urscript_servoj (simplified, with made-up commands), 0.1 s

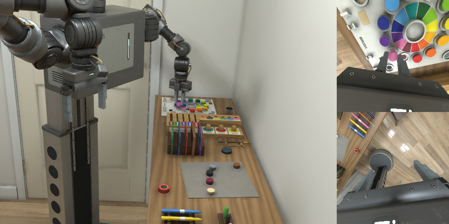R joints 147 53 -123 136 -78 33 167, 360 -348 406, 0 0 -100, 0 -100 0, 110. L joints 91 131 -130 108 -52 -12 -19, 12 630 51, 0 0 -100, 99 14 0, 26. Torso joints 818. Base. Camera 1106 -1029 833, -53 75 -39, 81 59 5
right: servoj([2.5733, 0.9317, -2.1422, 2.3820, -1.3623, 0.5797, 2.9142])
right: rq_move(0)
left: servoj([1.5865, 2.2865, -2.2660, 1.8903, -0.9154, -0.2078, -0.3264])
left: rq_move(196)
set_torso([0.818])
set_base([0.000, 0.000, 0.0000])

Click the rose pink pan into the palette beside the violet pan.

right: servoj([2.5736, 0.9327, -2.1425, 2.3820, -1.3629, 0.5796, 2.9133])
left: servoj([1.5861, 2.2870, -2.2661, 1.8912, -0.9144, -0.2086, -0.3264])
left: rq_move(255)
